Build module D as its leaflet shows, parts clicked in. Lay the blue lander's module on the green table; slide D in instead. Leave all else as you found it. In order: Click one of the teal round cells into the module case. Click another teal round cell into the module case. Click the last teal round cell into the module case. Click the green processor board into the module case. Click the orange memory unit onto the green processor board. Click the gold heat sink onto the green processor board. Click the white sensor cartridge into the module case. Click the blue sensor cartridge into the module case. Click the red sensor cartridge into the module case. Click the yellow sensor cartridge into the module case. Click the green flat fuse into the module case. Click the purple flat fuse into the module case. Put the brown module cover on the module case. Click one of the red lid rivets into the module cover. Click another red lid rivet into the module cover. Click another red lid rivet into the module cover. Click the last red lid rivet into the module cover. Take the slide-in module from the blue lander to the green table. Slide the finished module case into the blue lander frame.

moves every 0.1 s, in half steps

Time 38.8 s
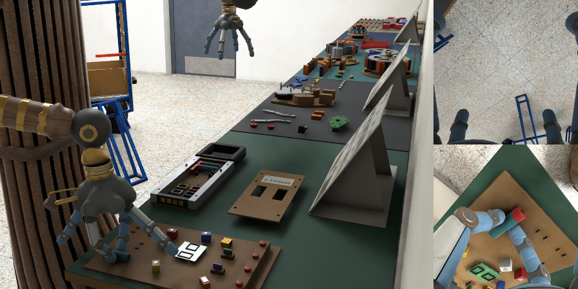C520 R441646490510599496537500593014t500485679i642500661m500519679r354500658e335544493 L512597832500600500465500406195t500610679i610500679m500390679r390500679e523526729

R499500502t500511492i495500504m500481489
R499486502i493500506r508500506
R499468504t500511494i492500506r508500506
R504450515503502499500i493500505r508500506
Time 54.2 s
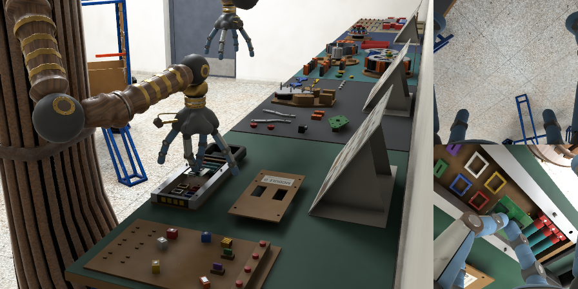C520 R483636588500600500539500592000t500492678i615500677m500508679r379500675e411577513 L512597832500600500465500406195t500610679i610500679m500390679r390500679e523526729

R498502511
hold
hold
hold
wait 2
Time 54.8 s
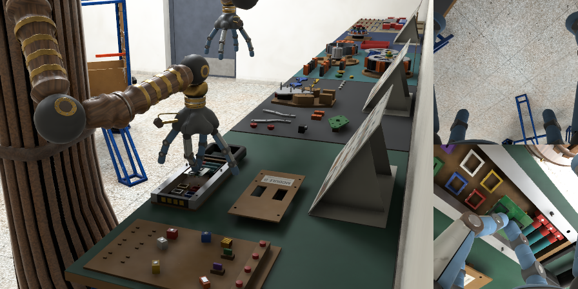C520 R483637590500600500539500592000t500492678i615500677m500508679r379500675e411577514 L512597832500600500465500406195t500610679i610500679m500390679r390500679e523526729

hold
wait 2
R498508499502500497500
R500518500505500496500
R498522499
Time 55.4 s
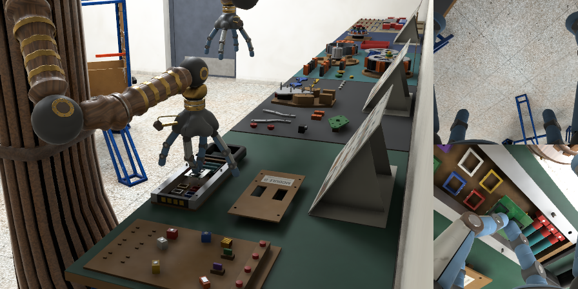C520 R483638590501600501539498592000t500492678i615500677m500508679r379500675e409578514 L512597832500600500465500406195t500610679i610500679m500390679r390500679e523526729

R497522498
R498518499
R498512499
R498510499
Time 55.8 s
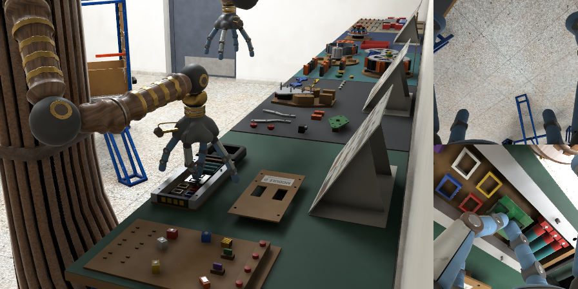C520 R483643590501600502539497592000t500492678i615500677m500508679r379500675e408579515 L512597832500600500465500406195t500610679i610500679m500390679r390500679e523526729

R498510499
R497514498
R497516498
R498516499
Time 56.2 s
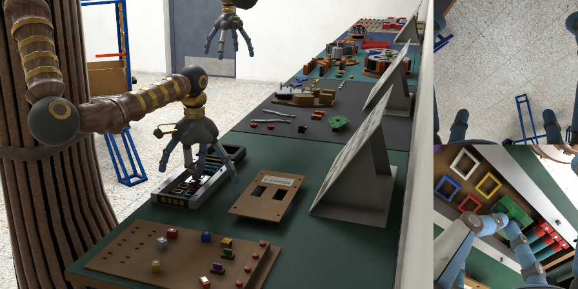C520 R483644590502600502538497592000t500492678i615500677m500508679r379500675e408579515 L512597832500600500465500406195t500610679i610500679m500390679r390500679e523526729

hold
hold
R497508498t500510494i503500499m500484490r499500499
R497500498t500501497i514500493m500496495r489500493
R497498498t500491500i519500489m500508499r480500486
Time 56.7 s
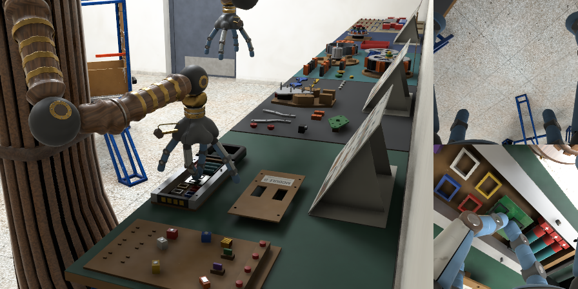C520 R483644590501600502538497592000t500491678i620500675m500508679r377500674e408579515 L512597832500600500465500406195t500610679i610500679m500390679r390500679e523526729

Rt500488501i521500487m500512500r479500485
Rt500489502i518500487m499514501r485500489
Ri512500490m499508502r492500494
Ri507500494r496500497
